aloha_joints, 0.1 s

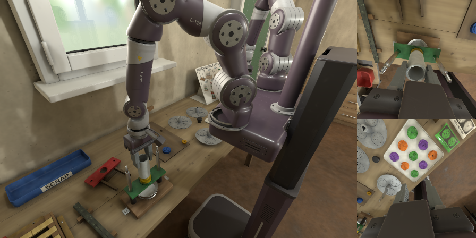R joints 36 4 27 132 0 17 1, 247 -327 273, 0 0 -100, -60 -80 0, 42. L joints 48 19 37 113 1 11 -51, 256 403 198, 1 0 -100, -4 -100 0, 44. Torso joints 825. Base. Camera -144 662 666, 56 -63 -53, -74 -67 1
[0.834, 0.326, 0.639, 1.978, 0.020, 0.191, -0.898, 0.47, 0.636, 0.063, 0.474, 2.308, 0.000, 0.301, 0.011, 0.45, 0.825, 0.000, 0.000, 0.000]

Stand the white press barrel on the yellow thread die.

[0.830, 0.347, 0.642, 1.966, -0.007, 0.188, -0.868, 0.36, 0.636, 0.063, 0.474, 2.308, -0.001, 0.301, 0.012, 0.45, 0.825, 0.000, 0.000, 0.000]
